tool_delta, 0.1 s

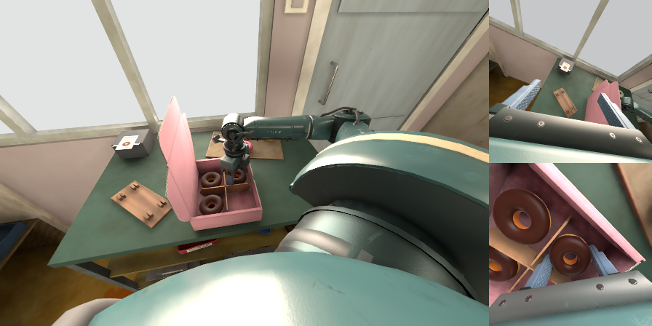R -28 452 395, 1 100 -1, 46 0 89, 68. L -393 28 129, -16 55 82, 95 -16 28, 110. Base. Head -44 44. Camera 478, 0 69 72, 100 0 0

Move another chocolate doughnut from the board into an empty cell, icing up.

R500499505500500500515 L500500500 B500500500
